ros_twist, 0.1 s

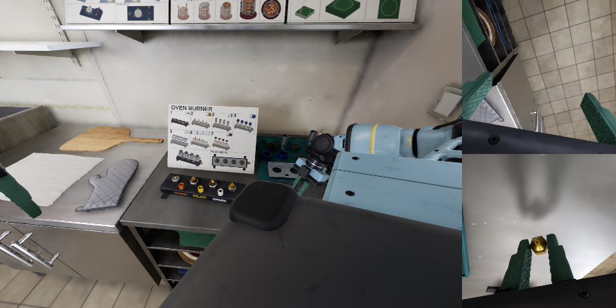R 164 -579 36, 19 35 -91, -87 49 1, 21. L 431 31 339, 0 0 -100, 0 100 0, 110. Base. Head -55 36. Camera 119 -72 537, 46 -66 -59, -82 -57 0

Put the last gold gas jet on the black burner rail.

right_twist: {linear: {x: 0.012, y: 0.017, z: 0.000}, angular: {x: -1.25, y: 0.68, z: 0.00}}
right_gripper: {position: 0.000}
left_twist: {linear: {x: 0.000, y: 0.000, z: 0.000}, angular: {x: 0.00, y: 0.00, z: 0.00}}
left_gripper: {position: 0.110}
cmd_vel: {linear: {x: 0.000, y: 0.000}, angular: {z: 0.00}}
head: {pan: 0.00, tilt: 0.00}
